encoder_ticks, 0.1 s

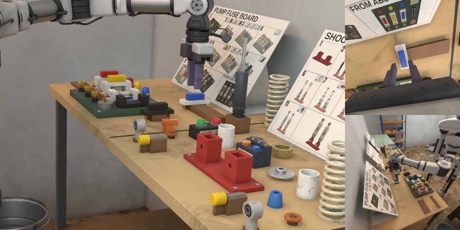R joints -3 94 86 81 86 95 136, 705 -361 847, 0 1 -100, -57 -82 0, 31. Torso joints 532. Base. Camera -728 -1085 1208, 84 46 -28, 50 -87 6
2015,3120,3030,2972,3030,3124,3598,31,532,0,0,2048

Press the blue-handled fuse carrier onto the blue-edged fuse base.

2020,3115,3035,2967,3038,3116,3599,31,532,0,0,2048
